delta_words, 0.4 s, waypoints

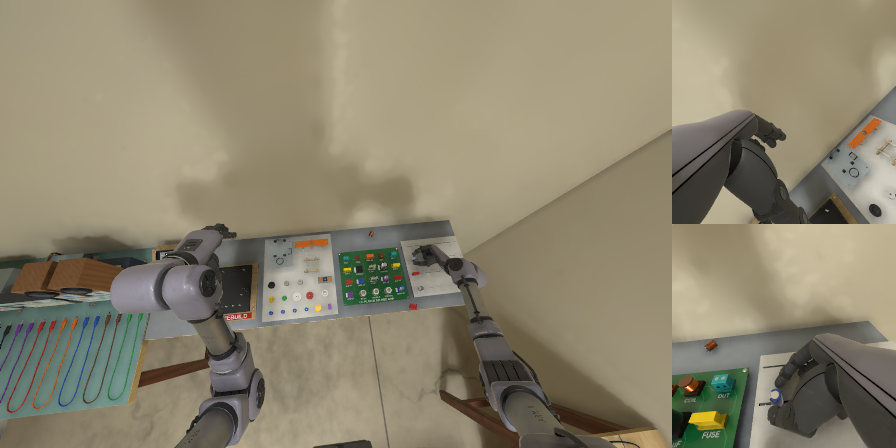R 332 896 274, -64 77 1, 21 16 96, 13, tips 15 27 125, 22 65 126, 5 44 68, -12 42 59, -27 38 54. L -290 556 178, -7 100 6, -5 5 -100, 96, tips 15 12 123, 26 -105 124, 5 -106 125, -16 -106 122, -40 -102 103. Base. Head -6 64. Camera 930, 0 90 43, 100 0 0

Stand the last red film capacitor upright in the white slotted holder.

R up 18 near 2 tipright 2 close 1t500501500i499501500m500500506r500498506l500500504 Lt500500500l500500500
